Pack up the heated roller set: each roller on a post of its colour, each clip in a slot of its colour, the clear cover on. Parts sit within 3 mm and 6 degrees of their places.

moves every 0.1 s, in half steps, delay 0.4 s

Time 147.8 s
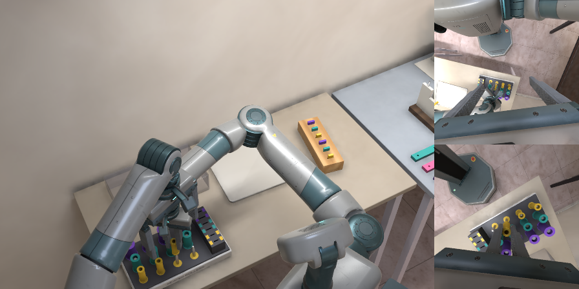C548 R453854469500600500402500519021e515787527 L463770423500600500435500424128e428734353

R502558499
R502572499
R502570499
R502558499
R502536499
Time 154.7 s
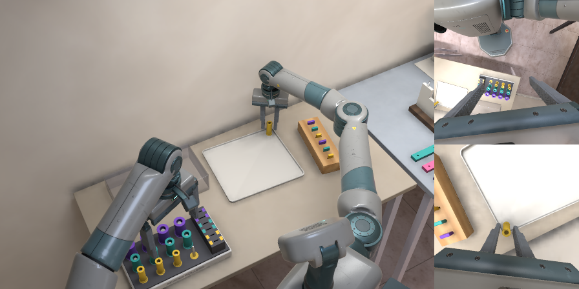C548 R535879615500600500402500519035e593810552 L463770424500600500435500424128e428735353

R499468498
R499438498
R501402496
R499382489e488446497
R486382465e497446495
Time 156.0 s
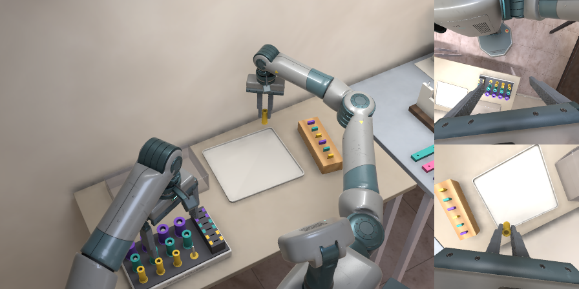C548 R527852599500600501402500519021e597798550 L463770424500600500435500424128e428734353

R437500370e470492503
R437500370e458488503
R437500370e451490504
R437498370e441490503
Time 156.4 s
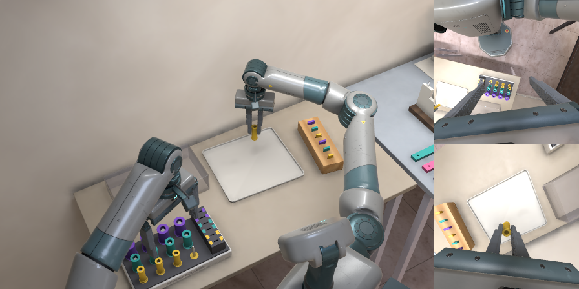C548 R516851577500600501402500519021e595798551 L463770424500600500435500424128e428734353

R439498370e435488502
R439500370e428486500
R438500372e418486497
R439500370e413482494
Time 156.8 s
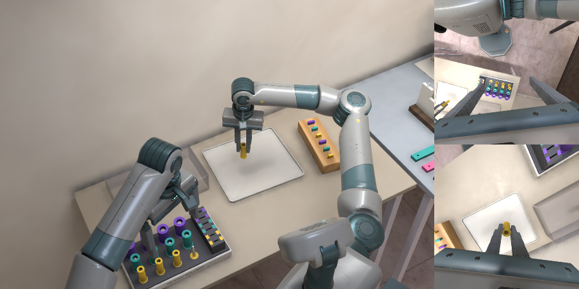C548 R506851556500600501402500519021e588796551 L463770424500600500435500424128e428734353

R438498372
R438498372
R438498372
R438498372
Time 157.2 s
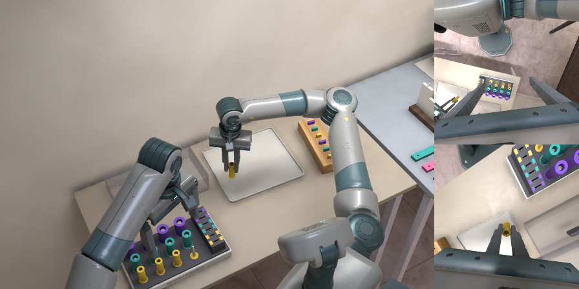C548 R495851534500600501402500519021e575793551 L463770424500600500435500424128e428734353

R438498372e390480469
R440498373
R443498378
R447498387
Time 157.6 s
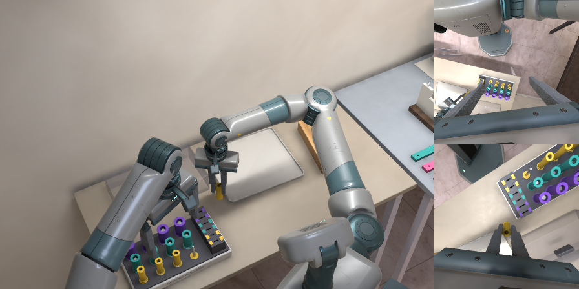C548 R484851513500600501402500519021e558790548 L463770424500600500435500424128e428734353

R452500399
R462504416
R470506432
R482510458e464500480
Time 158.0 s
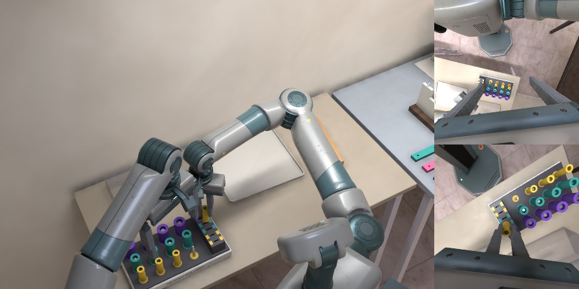C548 R474851491500600500402500519021e539786541 L463770424500600500435500424128e428734353

R492514477
hold
hold
hold
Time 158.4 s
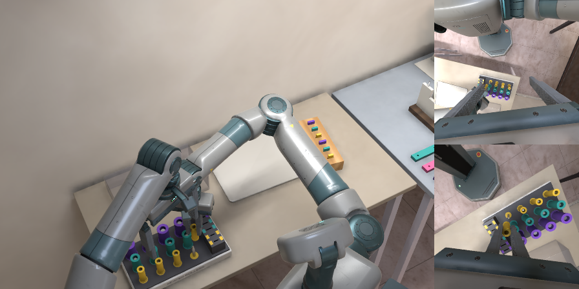C548 R467852477500600500402500519021e528786535 L463770423500600500435500424128e428734353

hold
hold
hold
R504500501
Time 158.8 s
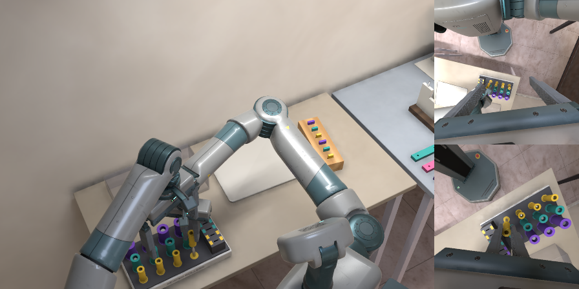C548 R466854476500600500402500519021e527786534 L463770423500600500435500424128e428734353

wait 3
R502516499
R502534499
R502558499
R501572498
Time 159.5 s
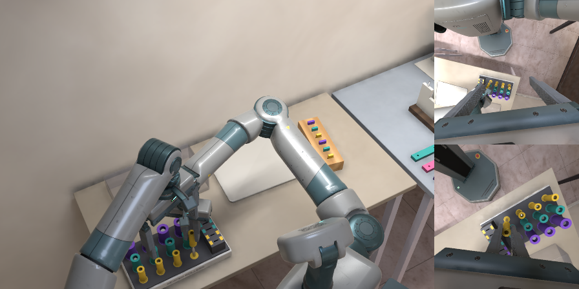C548 R466854476500600500402500519021e527786535 L463770423500600500435500424128e428734353

R502570499
R502558499
R502536501
R502518501500500500514
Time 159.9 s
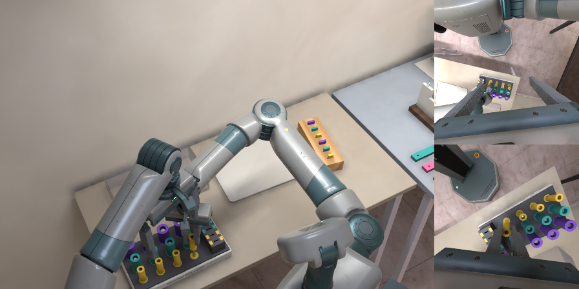C548 R466862476500600500402500519021e526791535 L463770423500600500435500424128e428734353

hold
R502500499
hold
hold
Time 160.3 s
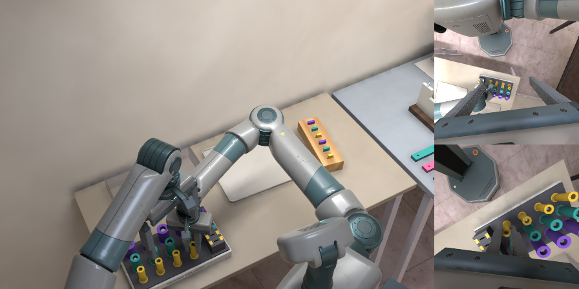C548 R466870476500600500402500519022e525796536 L463770423500600500435500424128e428734353

hold
R502456499e505470497
R507420504
R531408525501496502500
R562430547500492500500
R589460569500490500500
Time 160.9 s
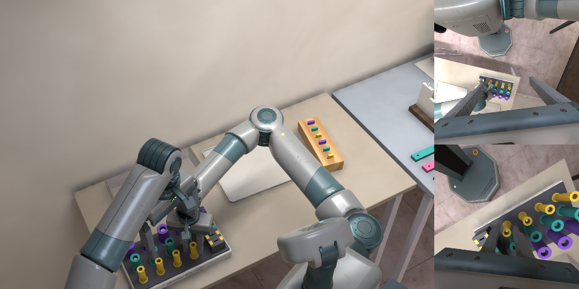C548 R466871476501600500402501519035e525796536 L463770423500600500435500424128e428734353

R603482581500488500500
R608496584500488500500e633512551
R610502585501488498500e635514544
R610504585501488498500e641518537
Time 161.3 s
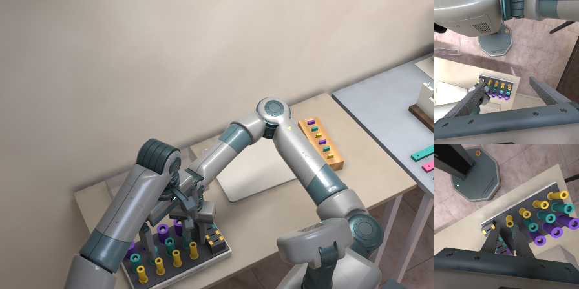C548 R472857480500600500401500516035e536789540 L463770423500600500435500424128e428734353

R608504584501488498500e643524529
R608504584501488498500e645528522
R608506584501488498500e644528511
R609504582501488498500
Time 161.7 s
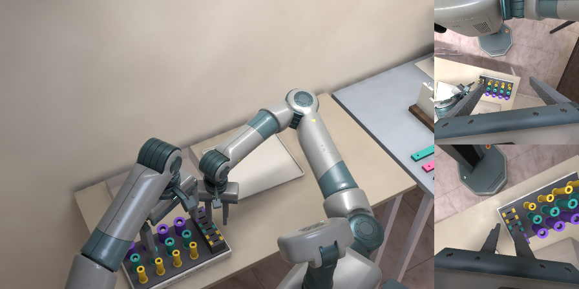C548 R490856495499600500400499509035e560791548 L463770424500600500435500424128e428734353

R609504582501488498500
R609504582501488498500
R608504584502490499500
R608504584502490499500
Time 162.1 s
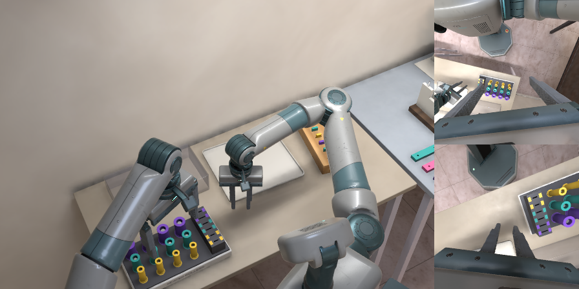C548 R509857510499600500400499502035e586796551 L463770424500600500435500424128e428734353

R608504584502488499500
R606504584501488498500
R607504582501488498500
R607504582500488500500
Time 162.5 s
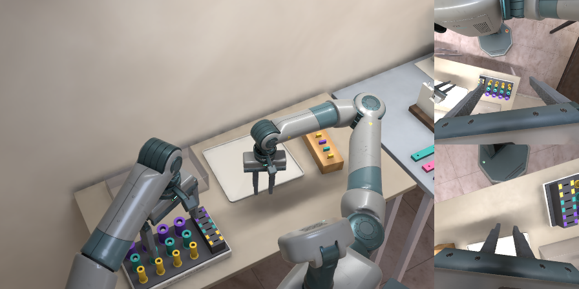C548 R527858525499600500400499495035e611802547 L463770424500600500435500424128e428734353

R609504582502488499500
R608502584502488499500
R606502584502488499500
R606504584502488499500
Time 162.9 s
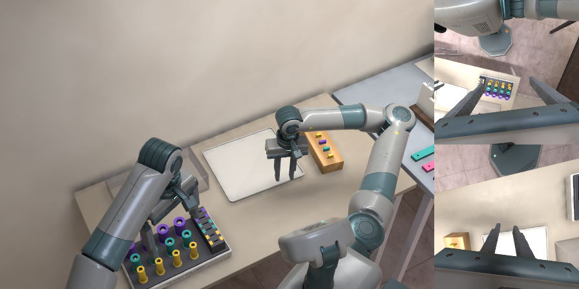C548 R546860539500600499401500488035e632807539 L463770424500600500435500424128e428735353

R605508581502488499500
R601512578502490499500e547514463
R593518572502490499500e535516468 Le501502504
R574528557502492501500e527514474
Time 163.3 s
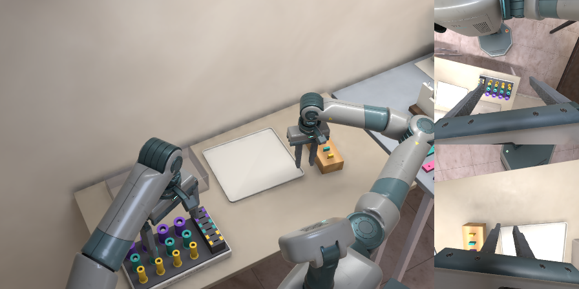C548 R564860554500600499402499480035e646811530 L463770424500600500435500424128e428735353

R553534543502494501500e519508482
R529534522e509506488
R514528510502498499500
hold
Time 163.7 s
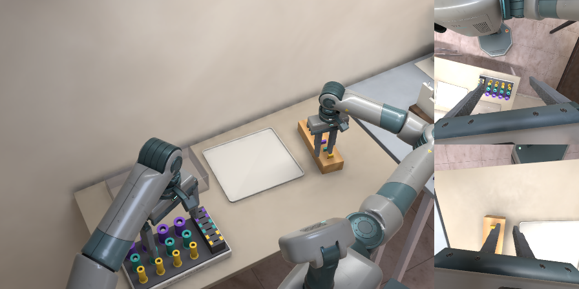C548 R582863568500600499403499474035e653813524 L463770424500600500435500424128e428735353

R501506498
hold
hold
hold
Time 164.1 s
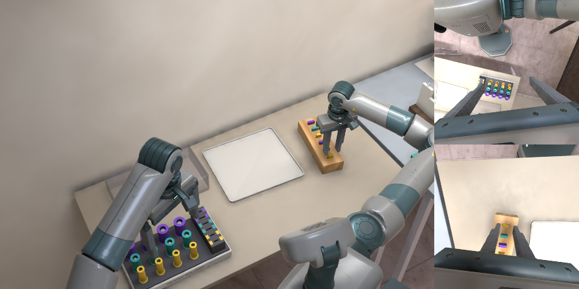C548 R587869572499600500404499472035e655814522 L463770424500600500435500424128e428735353

hold
hold
R497496497
hold
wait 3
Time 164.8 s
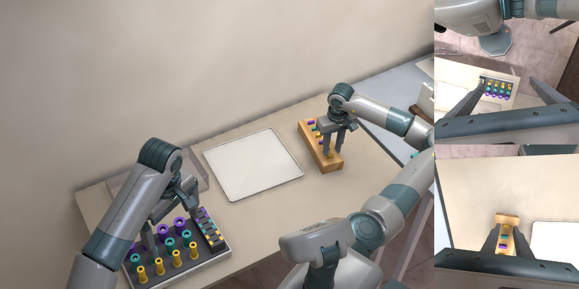C548 R587870572500600500404500472035e655814522 L463770424500600500435500424128e428735353

R502510499
R504522501
R504534501
R502536499
R501528498500502500500
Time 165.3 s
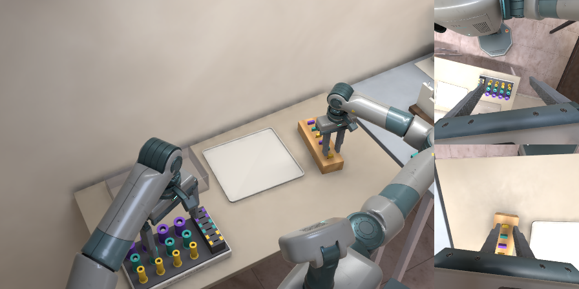C548 R586870572500600500404500472035e655814523 L463770424500600500435500424128e428735353

hold
R501504498
R501500496
R501498496500500500464
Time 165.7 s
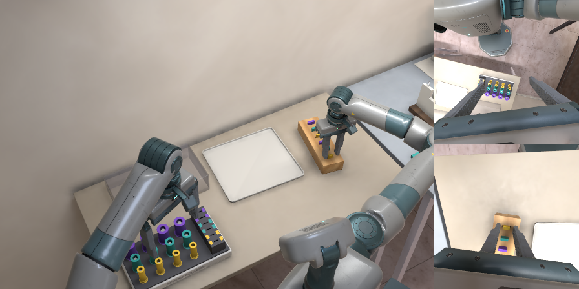C548 R587876573500600500404500472035e655814522 L463770424500600500435500424128e428735353

hold
hold
hold
R499494498
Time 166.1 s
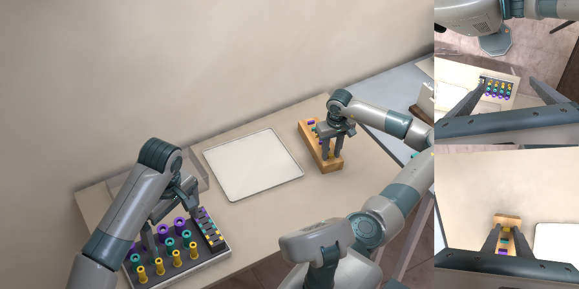C548 R587877573500600500404500473035e655814522 L463770424500600500435500424128e428735353

R499470498
R499438498
R497402495500498500500
R491382487
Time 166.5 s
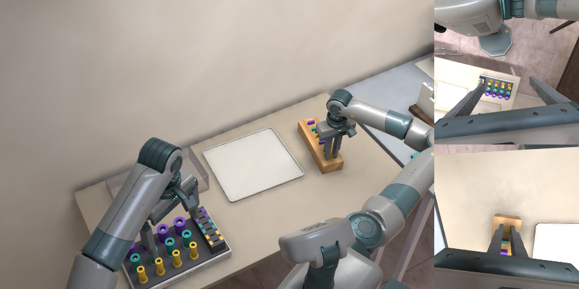C548 R587877572500600500404500473018e655814522 L463770424500600500435500424128e428735353

R465390466501496498500
R437414442501494498500
R413444421
R402468410498494499500
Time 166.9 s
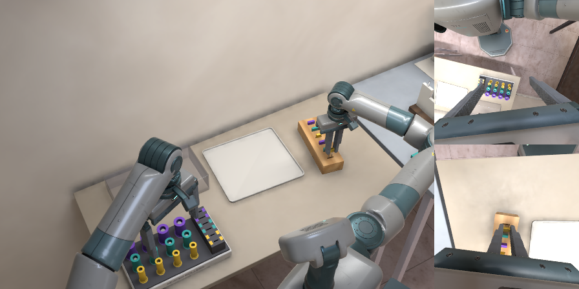C548 R586863572499600500404499472018e654813523 L463770424500600500435500424128e428735353

R397484405498494501500
R395494402498494501500
R393498404498494501500e430476546
R393500402498494501500e419470547
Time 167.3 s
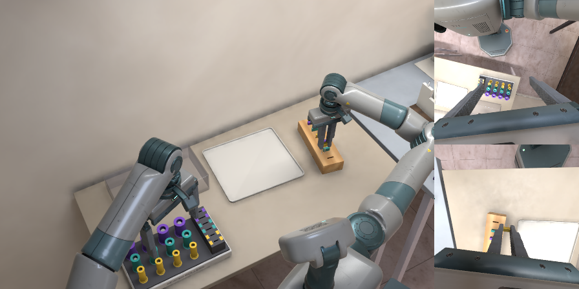C548 R574852561500600501405501469018e648810529 L463770424500600500435500424128e428735353

R393500402498494501500
R395498402
R393498404498494501500
R393498404
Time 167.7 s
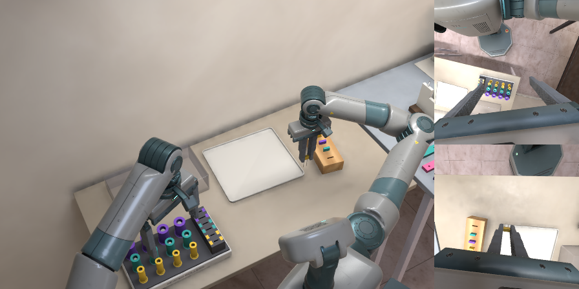C548 R555851545500600500406501466018e636807537 L463770424500600500435500424128e428734353

R393500402498494501500e370464540
R393500402499494502500e363464534
R393498402499494502500e355462526
R393498402499494502500e350464519
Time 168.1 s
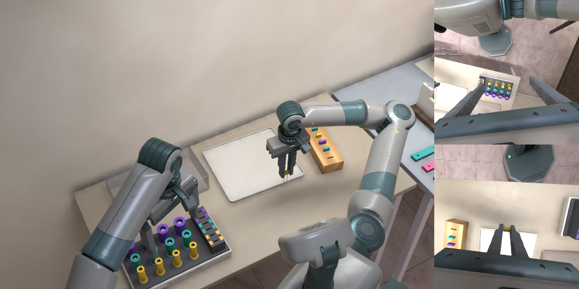C548 R537851529500600500407501463018e618801545 L463770424500600500435500424128e428734353

R395498404498494501500
R398500407498494499500
R404500411
R410500417499496502500e367480486
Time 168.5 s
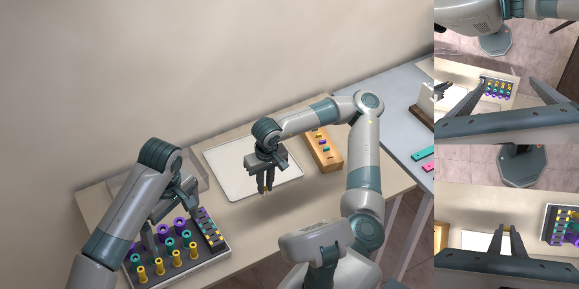C548 R519851513500600501409500460018e594795550 L463770424500600500435500424128e428735353

R418498425499496502500e381480479
R425498431499496502500e393482476
R433498439499496502500e405488475
R440500445499496502500e417492476
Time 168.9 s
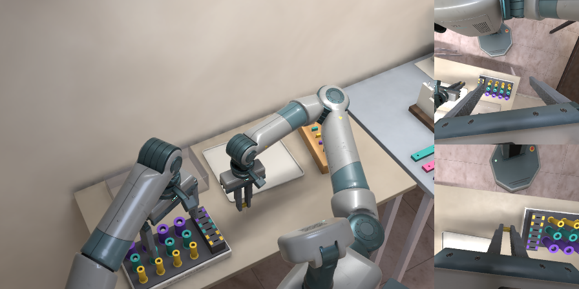C548 R502851498501600500410501457018e568790550 L463770424500600500435500424128e428734353

R450504454
R459508460
R474516473
R488522484
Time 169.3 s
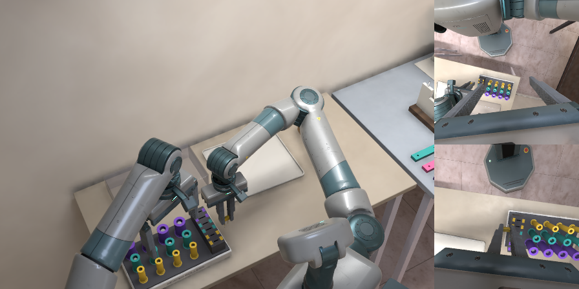C548 R490851487501600500411501455018e551787545 L463770424500600500435500424128e428734353

R497522495
R501516498
R502508501
hold
